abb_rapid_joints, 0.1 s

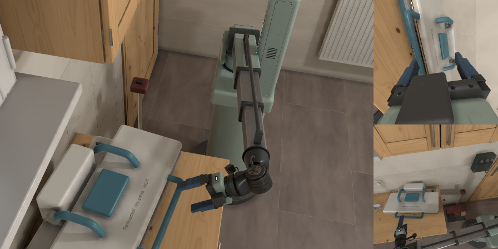R joints -96 103 217 217 -63 -91 -5, 149 945 1117, 87 18 -45, 47 -7 88, 94. Camera 104 1688 2282, 6 -66 -75, -98 -17 7
MoveAbsJ [-95.8,103.3,217.5,217.4,-62.6,-90.6,-5.4], vmax, fine, tool0;
g_MoveTo 93.9;

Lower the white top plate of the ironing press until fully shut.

MoveAbsJ [-95.9,104.1,219.3,219.3,-62.8,-91.1,-6.0], vmax, fine, tool0;
